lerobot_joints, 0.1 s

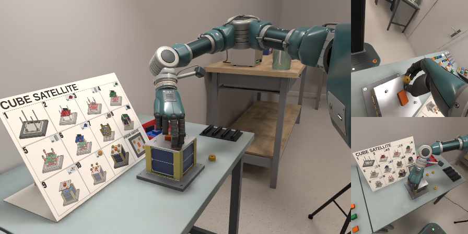R joints 101 43 -111 100 133 -61 -75, 463 -56 123, 1 0 -100, -43 90 0, 16, tips 15 32 124, 24 64 125, 6 61 125, -10 43 56, -22 42 51. Torso joints 630. Base. Camera 269 620 420, 26 -91 -31, -96 -27 -1
{"j1.pos": 101.4, "j2.pos": 43.0, "j3.pos": -110.7, "j4.pos": 99.5, "j5.pos": 132.6, "j6.pos": -61.5, "j7.pos": -75.1, "grip.pos": 16, "thumb_x.pos": 15.0, "thumb_y.pos": 31.6, "thumb_z.pos": 124.0, "index_x.pos": 23.7, "index_y.pos": 63.7, "index_z.pos": 125.2, "middle_x.pos": 5.8, "middle_y.pos": 60.9, "middle_z.pos": 124.5, "ring_x.pos": -10.5, "ring_y.pos": 42.5, "ring_z.pos": 55.7, "little_x.pos": -22.0, "little_y.pos": 41.7, "little_z.pos": 51.1, "t1.pos": 630.3, "forward.pos": 0.0, "left.pos": 0.0, "turn_left.pos": 0.0}

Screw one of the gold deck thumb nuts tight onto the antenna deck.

{"j1.pos": 105.9, "j2.pos": 46.8, "j3.pos": -116.2, "j4.pos": 106.6, "j5.pos": 128.1, "j6.pos": -48.2, "j7.pos": -57.4, "grip.pos": 1, "thumb_x.pos": 19.3, "thumb_y.pos": 43.6, "thumb_z.pos": 120.6, "index_x.pos": 22.3, "index_y.pos": 56.8, "index_z.pos": 123.0, "middle_x.pos": 5.7, "middle_y.pos": 57.4, "middle_z.pos": 122.6, "ring_x.pos": -10.7, "ring_y.pos": 42.5, "ring_z.pos": 55.6, "little_x.pos": -21.4, "little_y.pos": 41.2, "little_z.pos": 51.3, "t1.pos": 630.4, "forward.pos": 0.0, "left.pos": 0.0, "turn_left.pos": 0.0}
